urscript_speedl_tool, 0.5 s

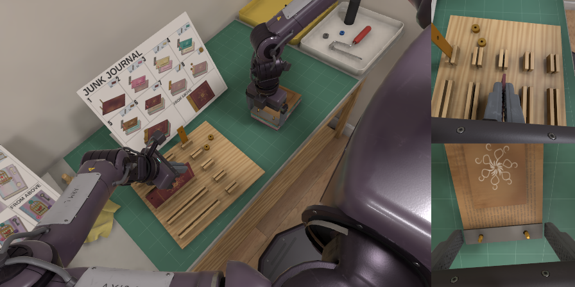R 62 787 577, 0 100 0, 78 0 -63, 110. L -191 720 363, 43 82 38, 67 0 -74, 3. Base. Camera 831, -11 85 51, 99 13 0

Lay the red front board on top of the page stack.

speedl(in_tool([-0.033, -0.001, -0.111, 0.09, -0.01, -0.03]), a=5) # right
rq_move(0) # right
speedl(in_tool([0.075, 0.002, -0.106, 0.00, 0.00, 0.00]), a=5) # left
rq_move(254) # left
set_base([0.000, 0.000, 0.000])
